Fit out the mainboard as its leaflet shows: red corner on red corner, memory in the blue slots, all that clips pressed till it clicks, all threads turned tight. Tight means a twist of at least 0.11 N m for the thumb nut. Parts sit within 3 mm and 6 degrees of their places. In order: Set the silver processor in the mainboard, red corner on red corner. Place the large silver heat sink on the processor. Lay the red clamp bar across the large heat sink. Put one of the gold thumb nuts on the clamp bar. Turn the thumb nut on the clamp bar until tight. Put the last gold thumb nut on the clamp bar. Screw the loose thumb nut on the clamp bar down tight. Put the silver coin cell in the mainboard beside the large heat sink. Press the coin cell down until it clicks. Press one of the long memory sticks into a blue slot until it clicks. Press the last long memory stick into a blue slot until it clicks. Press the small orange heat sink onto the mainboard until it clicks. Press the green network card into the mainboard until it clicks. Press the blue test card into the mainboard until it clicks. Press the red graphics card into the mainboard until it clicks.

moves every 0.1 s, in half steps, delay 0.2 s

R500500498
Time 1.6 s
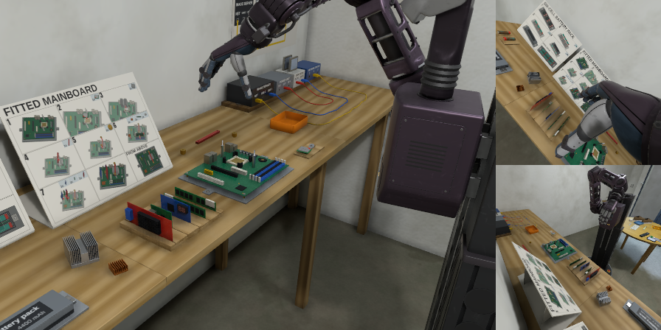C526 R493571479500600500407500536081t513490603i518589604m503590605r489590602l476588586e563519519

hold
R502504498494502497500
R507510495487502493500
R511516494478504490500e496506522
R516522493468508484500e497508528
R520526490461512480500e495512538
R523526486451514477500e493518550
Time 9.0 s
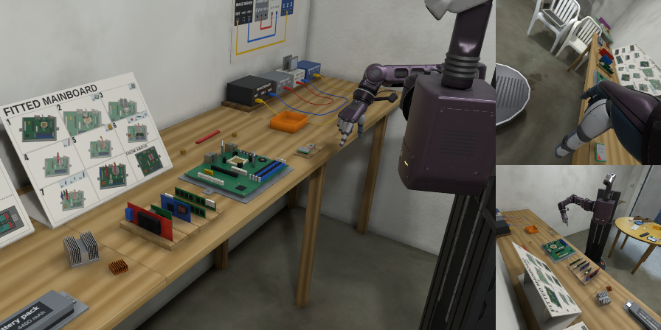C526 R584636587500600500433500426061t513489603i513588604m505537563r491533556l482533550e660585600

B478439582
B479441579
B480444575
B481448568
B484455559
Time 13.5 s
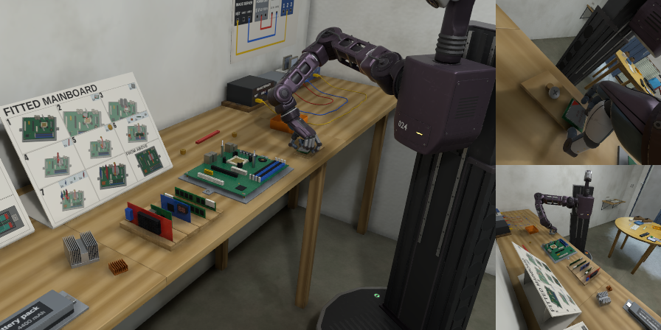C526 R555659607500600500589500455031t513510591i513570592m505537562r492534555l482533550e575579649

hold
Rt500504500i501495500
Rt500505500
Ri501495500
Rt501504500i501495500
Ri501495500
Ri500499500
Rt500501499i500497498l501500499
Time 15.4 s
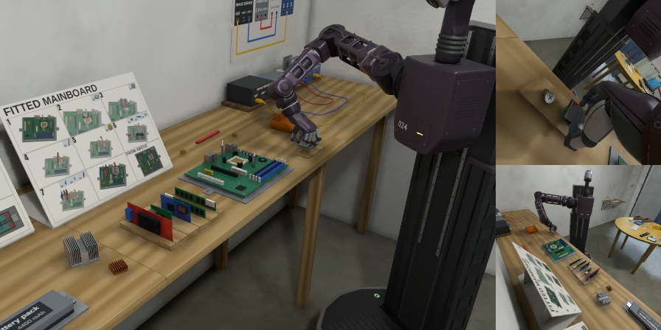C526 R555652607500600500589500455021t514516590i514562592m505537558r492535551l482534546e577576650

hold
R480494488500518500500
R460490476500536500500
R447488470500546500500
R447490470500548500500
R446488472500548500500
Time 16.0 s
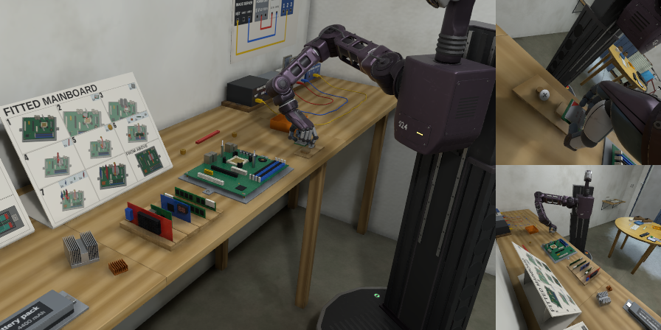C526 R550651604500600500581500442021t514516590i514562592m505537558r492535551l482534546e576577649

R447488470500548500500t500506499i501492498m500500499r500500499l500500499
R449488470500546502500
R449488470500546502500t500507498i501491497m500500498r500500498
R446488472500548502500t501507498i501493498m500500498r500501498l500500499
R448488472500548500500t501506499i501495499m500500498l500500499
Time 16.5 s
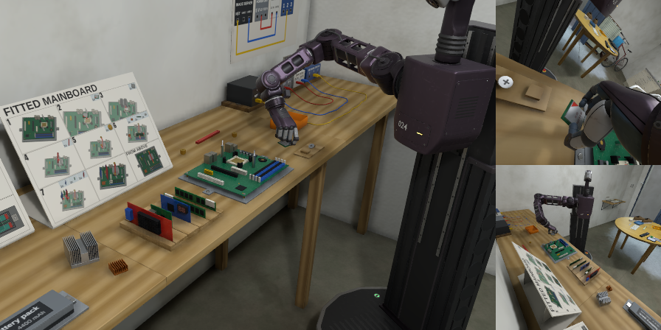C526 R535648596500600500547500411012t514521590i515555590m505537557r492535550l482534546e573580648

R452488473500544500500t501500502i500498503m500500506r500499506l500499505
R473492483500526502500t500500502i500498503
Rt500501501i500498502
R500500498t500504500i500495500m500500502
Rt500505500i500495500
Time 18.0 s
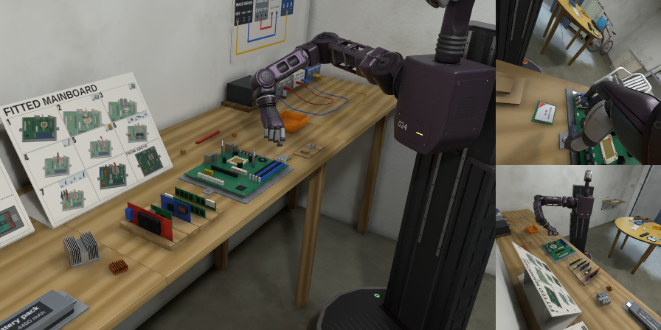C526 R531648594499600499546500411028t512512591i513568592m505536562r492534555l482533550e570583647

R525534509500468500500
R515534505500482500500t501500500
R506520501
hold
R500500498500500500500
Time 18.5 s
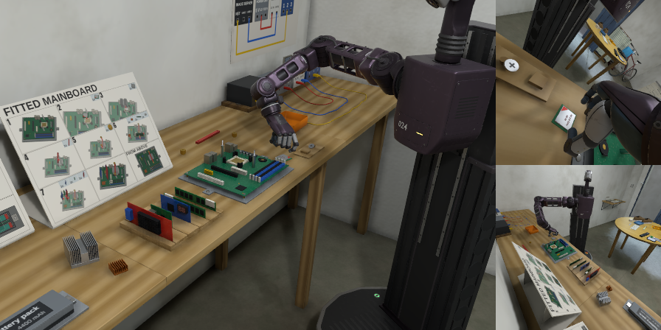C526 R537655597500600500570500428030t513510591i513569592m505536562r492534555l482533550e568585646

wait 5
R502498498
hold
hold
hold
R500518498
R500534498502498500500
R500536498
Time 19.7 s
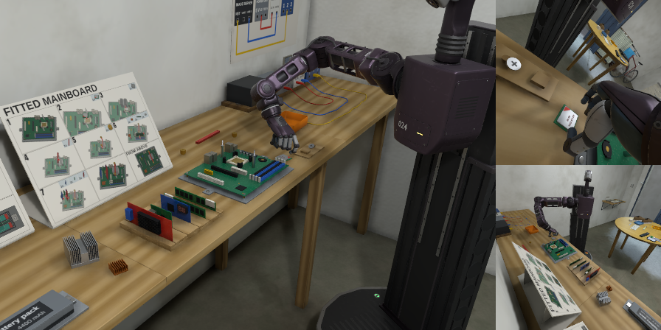C526 R538656597500600499570500428030t513510591i513569592m505536562r492534555l482533550e568586646

R502526498
R502514498
hold
Rt499499500
Ri500501500
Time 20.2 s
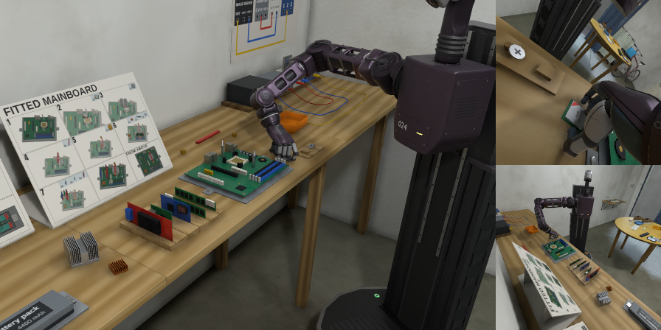C526 R538662597500600500570500429030t513510591i513569591m505536562r492534555l482533550e567588645

hold
Rt501504499i501495500
hold
Rt501505499
R500502500t500504500i500495500
hold
Rt500503501i500496501
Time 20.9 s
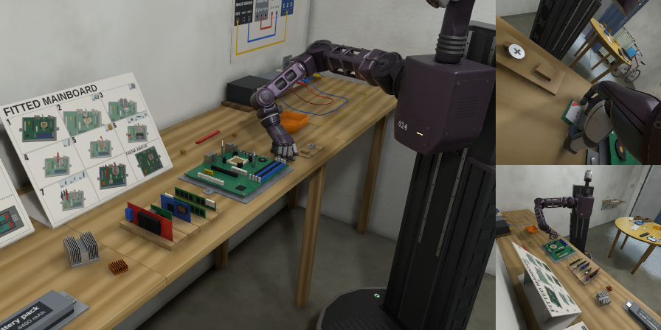C526 R538662596500600500570500429024t513514590i514565591m505536562r492534555l482533550e567588645

Rt500498500i500500501
Rt500502499i500496499m500500499r500500499l501500499
Rt500506498i501492497m500500497r500500497l501500498
Rt500506499i501494498
Rt500507499i501492499m500500497l500500498
Ri501492498m500500497r500500498l500500498
Rt501508498i502491498r500500498
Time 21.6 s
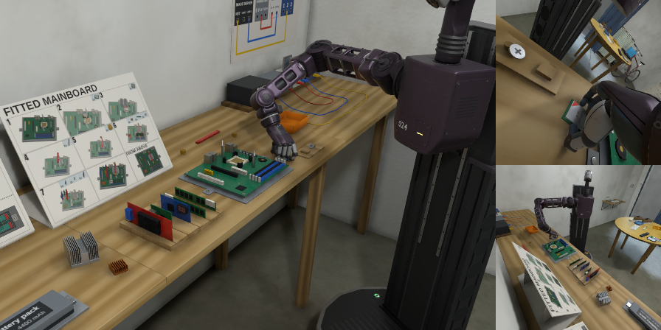C526 R538662597500600500570500429022t513515590i514562591m505537560r492534553l482533548e567588645

Rt501509498i502490497m500500497r500500498l500500498
R500498498t501510498i502489497r500500498
R500488498
R500476498t500511497i501488496m500500498r500500498l501501498
R502466498
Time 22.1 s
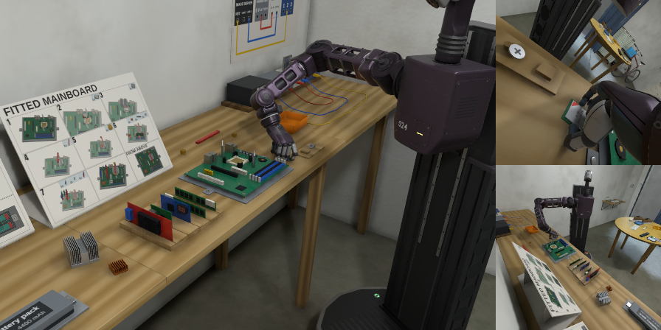C526 R538662597500600500570500429022t514515591i514562592m505537556r492534550l482533546e567588645

R502470498
R500482498i502489496m500501499r499501499l500501499
hold
hold
hold
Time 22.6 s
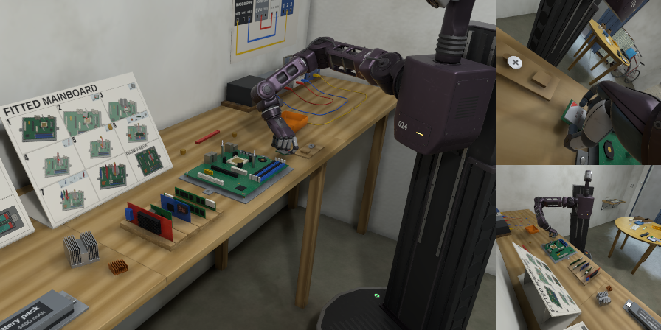C526 R538656597500600500570500429022t514515591i514562592m505537553r492534548l482535544e568586646

R491480492500512500500m500500499r500501499l500500499
R480464486500524500500
R467462482500538500500
R457472478500544500500
R454480475500548500500
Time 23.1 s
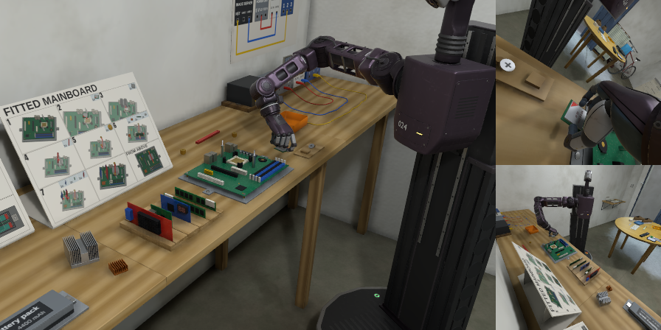C526 R535651595500600500562500422022t513515591i514562592m505538552r491535547l482535543e569584646

R454484475500550500500
R454486475500552502500
R454486475500550502500
R456486475500548502500
R454486475500550500500
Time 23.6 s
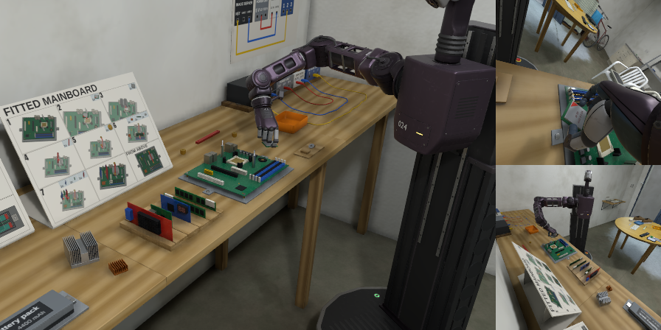C526 R523647589500600500523500403022t513515591i514562592m505538552r492535547l482535543e568585645

R454486473500550500500
R454486473500550502500
R456488475500550502500
R456492475500550500500
R456500475500550500500
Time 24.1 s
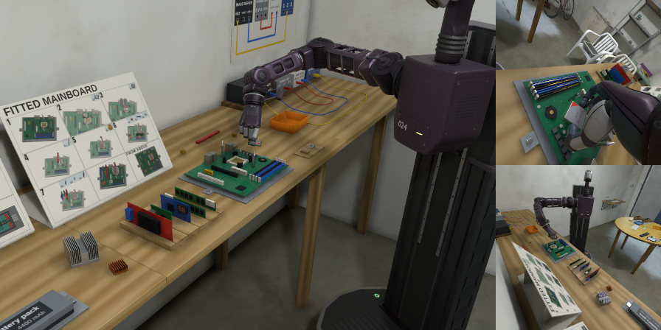C526 R511643583500600500479500402022t513515591i514562592m505538552r492535547l482535543e565587644

R458512476500546502500
R471536482500532502500
R488554490502516502500
R498542498502506500500
hold
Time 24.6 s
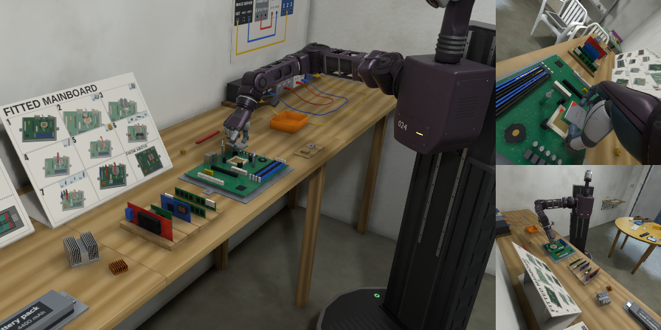C526 R501648578500600500446500416022t513515591i514562592m505538552r492535547l482535543e561592641

R502502500
R502500498
hold
R500502498
R500510498
R500516498
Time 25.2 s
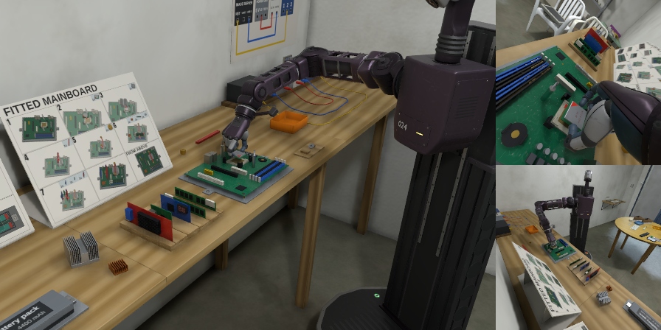C526 R501652578500600500445500417022t513515591i514562592m505538552r492535547l482535543e561593640

R500516498
R500516498
R502516498
R502512498
R502506498500500502500
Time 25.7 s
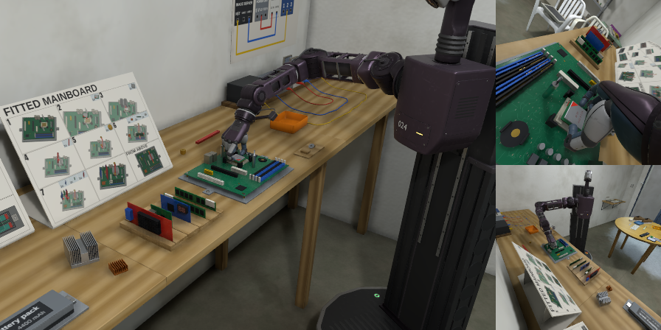C526 R501656578500600500445500417022t513515591i514562592m505538552r492535547l482535543e560595640

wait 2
Rt501509498i501491498r500501500
Rt500503499i500497499
Rt500499500i500501500r500499500
Rt498497500i500503500r500499500
R500502498t500495500i500504500
Rt500496500
Rt500497500i499503500
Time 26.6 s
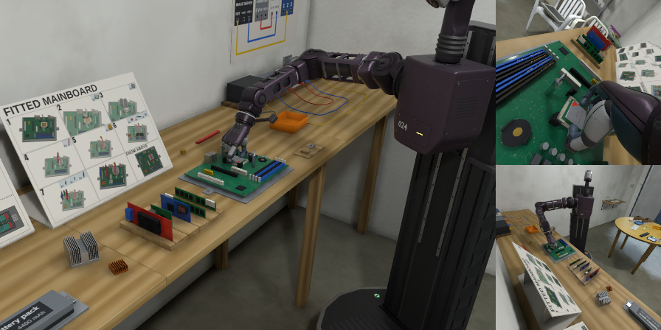C526 R501657578499600500445500417025t512513591i514564591m505538552r492535547l482535543e561595640

Ri500502500
R502496498t500498500i500501500
R500470498t500497500
R496442491500502500500t501499500m500500501r500500501l500500501
R476428463500512500500t501501500m500499505r500500503e479496484
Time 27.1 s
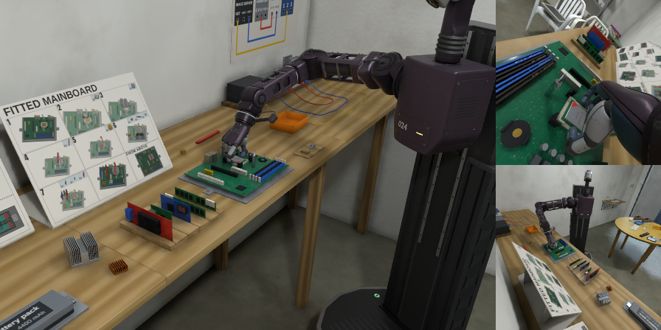C526 R500653578499600500444500417030t512509591i514567591m505538552r492535547l482535543e561594640

R454430430500520500500i499500500r500499503l500498504e453512459
R437438411500526500500t500502500m500500505r500499505l500499503
R436444407500528500500m500500505l501499505
R436446407500530500500m500500505r500500504
R436446407500530502500r500500502l501499503
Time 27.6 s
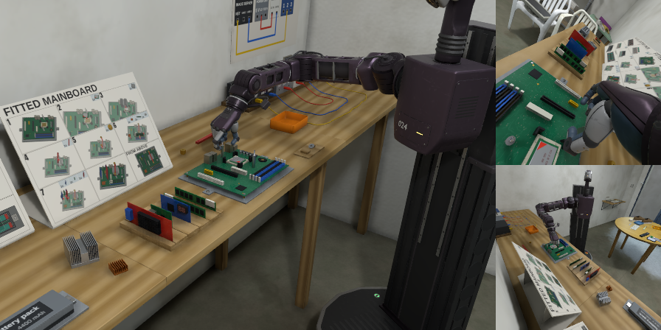C526 R487637559500600500429500429028t513512591i513567591m505537560r492534553l482533548e549597629

R438448407500528502500r500500502l500500501
R441454412500528502500l500500501
R452480430502522502500
R468506453502514502500
R486512477500508502500
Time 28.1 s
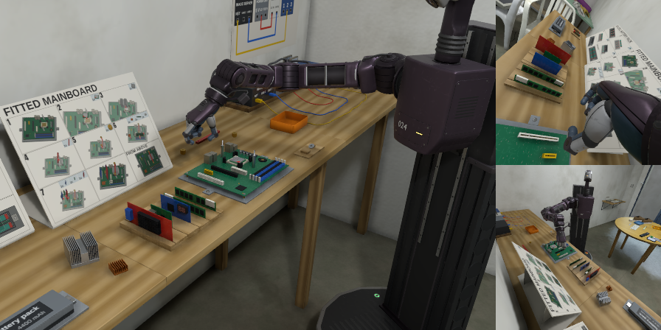C526 R474627540500600500416500446027t513512591i513567591m505537562r492534555l482533550e535598604

hold
hold
hold
hold
hold
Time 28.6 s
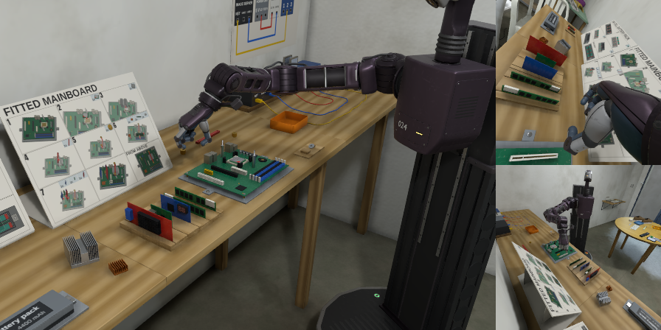C526 R472629537500600500414500449027t513512591i513567591m505537562r492534555l482533550e534598600

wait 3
Rt500500501i500501502m500500501
Rt501497506i501506508m499501510
Rt502489512i502514513m499512530
Rt502482511i505518510m499531539
Rt499482506i505512505m501548531
Rt499488501i505504501m501537513
Rt498495500i503503500m501523502
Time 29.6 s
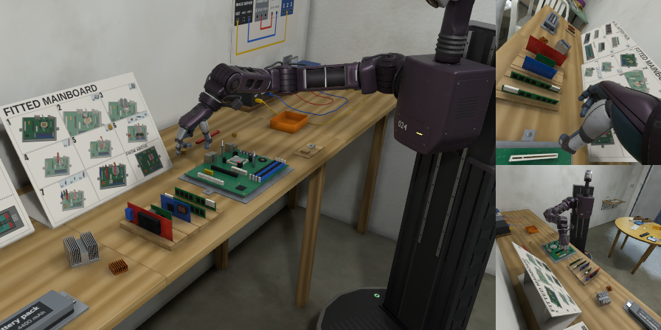C526 R472629537500600500414500449068t514495604i517587605m504565603r492534555l482533550e534598600

Rm500511499
hold
Rm500503500
B502501500
B509505500
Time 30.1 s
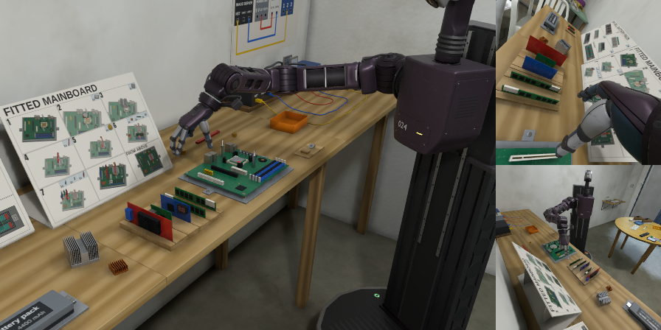C526 R472629537500600500414500449081t512490603i520588605m505590605r492534555l482533550e534598600

B520511501
B531518501
B540524501
B547528501
B554531502
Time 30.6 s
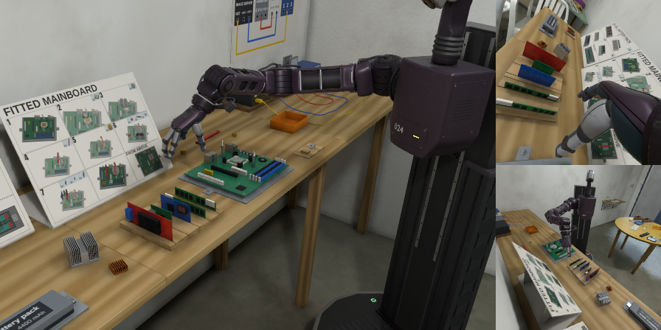C526 R465629526499600500414499448081t512490603i520588605m505590605r492534555l482533550e526598589

B558533502
B560534502
R502500500 B560534502
B557533502
B553531502
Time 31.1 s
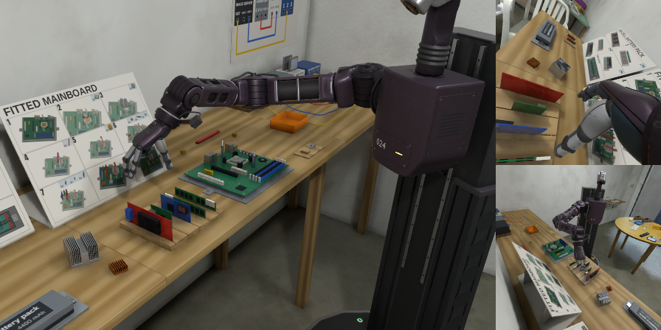C526 R445629496500600500415500448081t512490603i520588605m505590605r492534555l482533550e507598561

B546527501
B539522501
R506496503500500500500 B530517501
B519511501
B509506500
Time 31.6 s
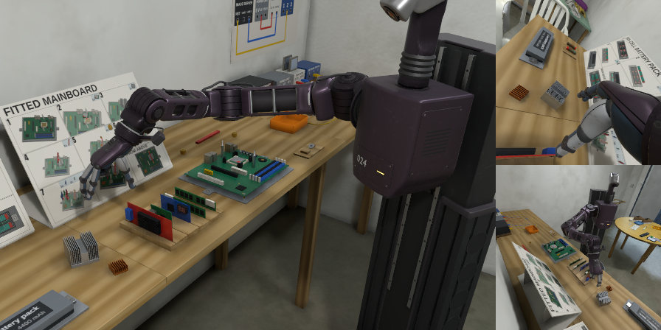C526 R431629474500600500415500448081t512490603i520588605m505590605r492534555l482533550e492598539

hold
hold
hold
hold
hold
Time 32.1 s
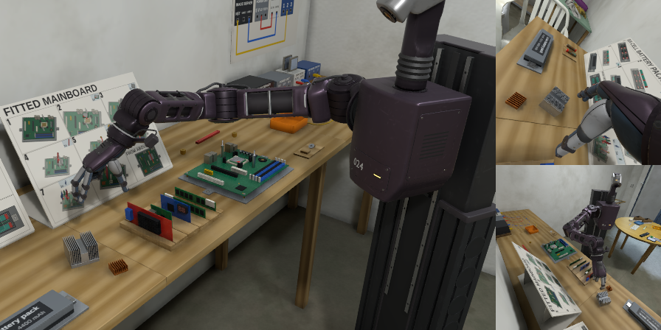C526 R430629472500600500415500447081t512490603i520588605m505590605r492534555l482533550e491598536

hold
R502498500
hold
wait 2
R488510477t500505501i500496501m500495500
R474522454
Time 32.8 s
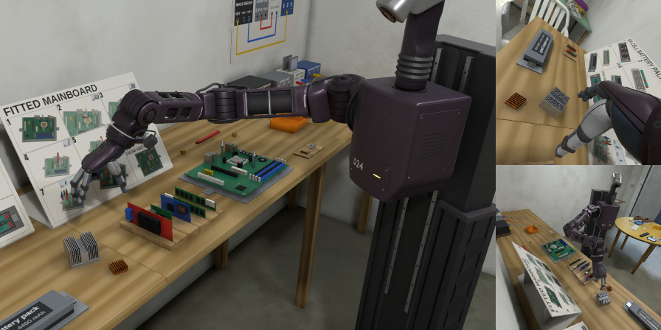C526 R429629472500600500415500448081t512490603i520587605m505590605r492534555l482533550e491598536

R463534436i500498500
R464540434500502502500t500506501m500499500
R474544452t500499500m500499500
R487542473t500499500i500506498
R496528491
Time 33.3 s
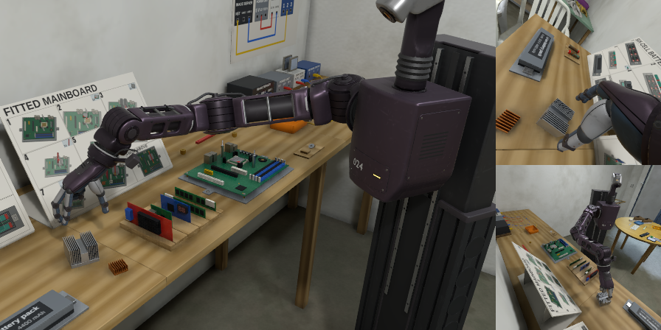C526 R421638459500600500414500448073t513497605i520581607m505585605r492534555l482533550e488601519

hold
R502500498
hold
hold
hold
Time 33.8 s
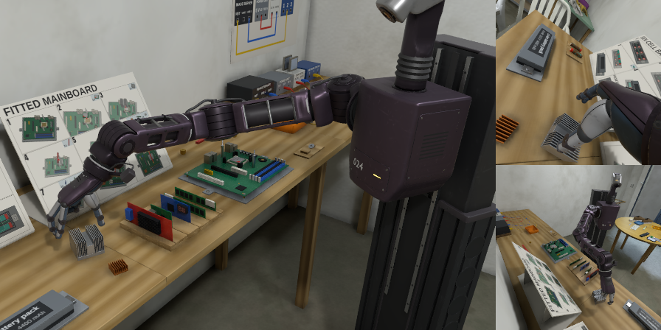C526 R421642458500600499414499448076t513495605i519583606m505585605r492534555l482533550e489602517

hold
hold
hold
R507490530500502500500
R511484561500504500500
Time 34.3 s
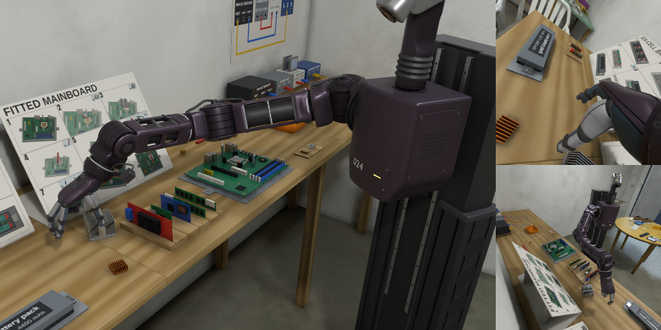C526 R421642458500600499414499448076t513495605i519583606m505585605r492534555l482533550e489602517

R514480586500506500500
R516484590500506498500
R513502570
R509522540500502500500
R505520517500502500500
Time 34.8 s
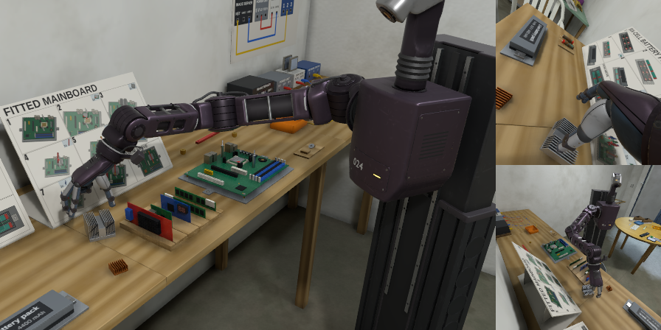C526 R423639477500600499412500452076t513495605i519583606m505585605r492534555l482533550e491603535

hold
hold
hold
R500510510
R499522518
R499536518502500498500e506506509
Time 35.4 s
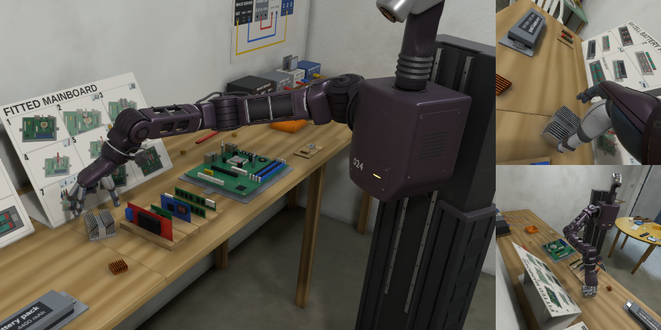C526 R423642479500600499412500453076t513495605i519583606m505584605r492534555l482533550e492604537

R500540508
R502536500
R502528498
R502514498
hold
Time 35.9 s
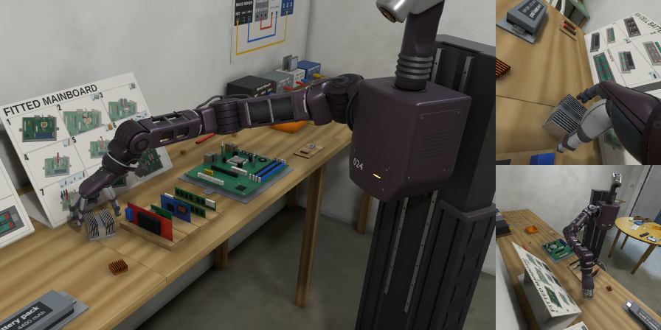C526 R423651482501600500412501453076t513495605i519583606m505584605r492534555l482533550e493607538

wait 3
R502498500t500505500i501500499m500495500
Ri501500499
Ri500500499m500495500
Rt500504500i500502499m500495500
Rt500504500i500503498m500495500
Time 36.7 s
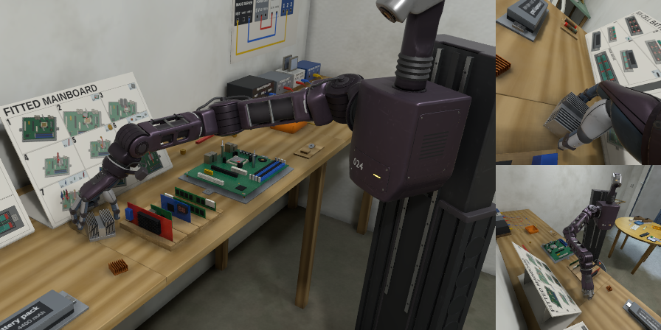C526 R423652482501600500412501453068t513499605i520580607m505580605r492534555l482533550e493607537

Rt500505500i500507498m500495500
Rt500504500i500508498m500495500
Rt500504500m500495500
Rt500499500m500495500
Rt500504500i501500500m500498500
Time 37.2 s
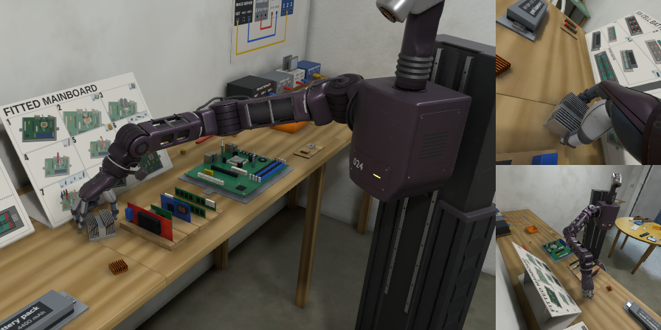C526 R423652482501600500412501453062t513504605i519584606m505573605r492534555l482533550e493607537

Rt500513500i500494502m500494499r500500498l500500498
Rt501523498i500490502m500491498
Rt501524497i499490502m500489498r500500497l501500498
Ri499493501m500486497l501500498
R502492498i500494501m500482497r500500498
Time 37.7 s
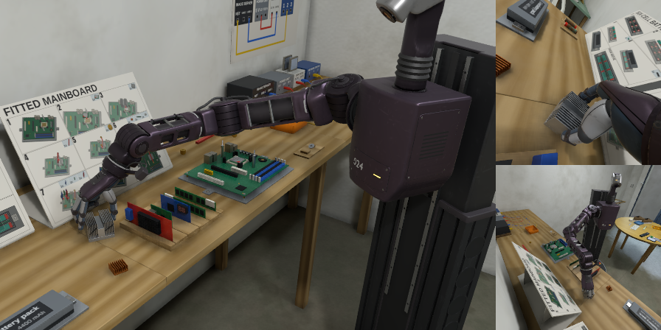C526 R423652482501600500412501453054t513509605i519578607m505574605r492534553l482533548e493607538

R502480498t500520497i500495500r500500498l500500498
R502466498r500500498l500500498
R504458499
R504462499t500521497r500500498l500500498
R502478498
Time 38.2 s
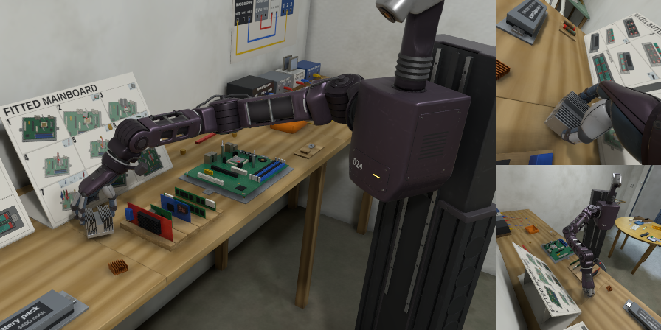C526 R423646482501600500412501453053t514509605i519575607m505574605r492534550l482533545e493605538

hold
Rt499521497i500498501r500501499l500501499
hold
R502490500
R502458500
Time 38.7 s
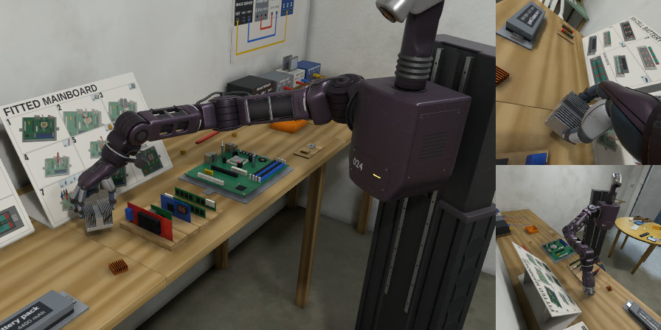C526 R423645482501600500412501453054t513509605i520577607m505574605r492534548l482534543e493604538

R506422503i500496500m500483497r499501499l500501499
R522406522500498502500
R542412547500494500500
R561446575500488500500
R575478589500486500500
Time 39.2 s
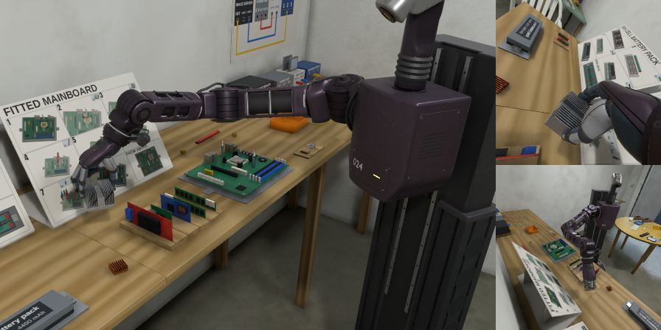C526 R427629486500600500413500451053t513509605i520576607m505574605r491535547l482535543e494598545

R582502597500484498500e568476613
R584506597500484498500
R585508599500484498500
R584508597500486498500
R581508599500486498500
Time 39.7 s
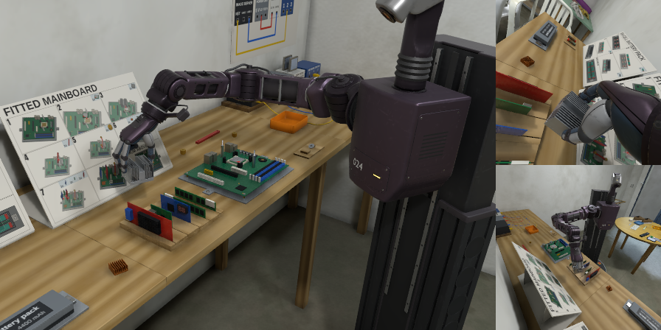C526 R448628513500600501421500439053t513509605i520576607m505574605r491535547l482535542e511591572

R581510599500484498500
R583508599500484500500
R583508599500484500500
R581508599500486498500e597442526
R579508598500486498500e598468522
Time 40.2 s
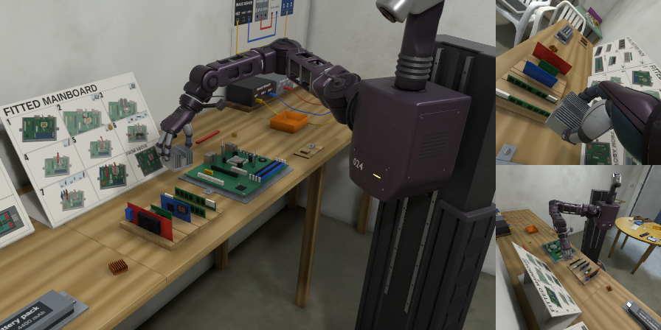C526 R468630538499600501430500429053t513509605i520576607m505574605r491535547l482535542e537573587

R579508598500486500500e598486518
R581510599500484500500e592492511
R581510599500484498500e586506508
R582510597502486498500e579516505
R578510594502486498500e573518501
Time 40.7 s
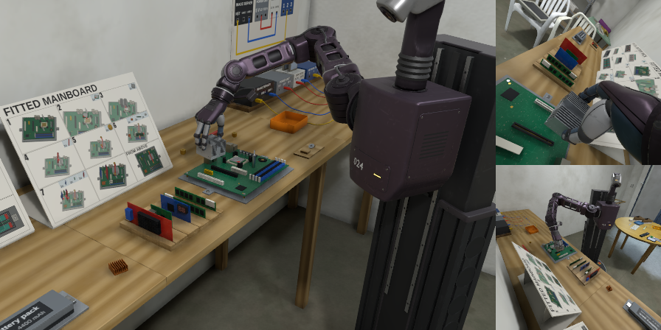C526 R487632561499600501439500421053t513509605i520576607m505574605r491535547l482535542e561569591

R573514589500486500500e559520499
R556526570500490500500e539522499
R536536545500494498500e516520501
R518528522502496498500e504510501
hold
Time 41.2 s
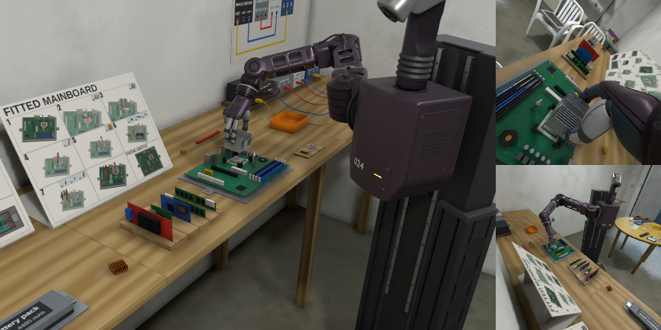C526 R502638580499600500446500416053t513509605i520576607m505574605r491535547l482535542e575574591

hold
hold
hold
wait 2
R496498497
hold
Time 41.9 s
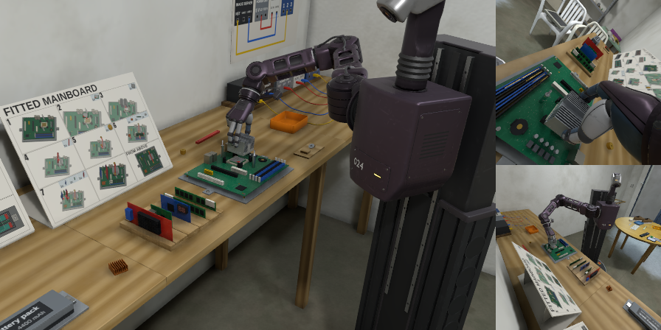C526 R503640581499600501447501415053t513509605i520576607m505574605r491535547l482535542e575574591

hold
hold
R496506491498500498500
R492514486497500495500
R488516486497500493500
R488514486497498493500
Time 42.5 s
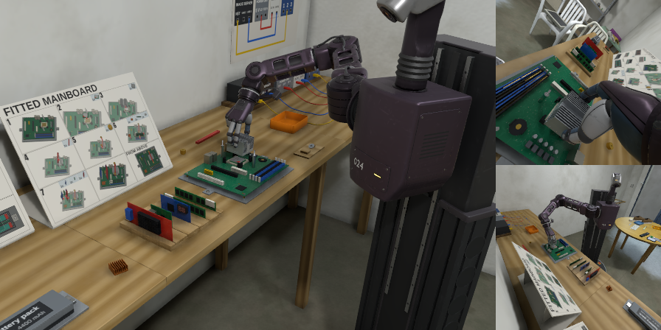C526 R502641581500600501447501415053t513509605i520576607m505574605r491535547l482535542e573574592

R494508491
hold
R500502498
R501508496
R498512498
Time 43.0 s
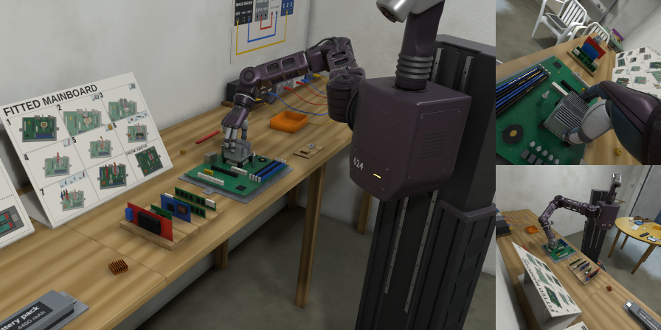C526 R501644579504600499448501415053t513509605i520576607m505574605r491535547l482535542e570575592

R498512498
R501508496
hold
hold
hold
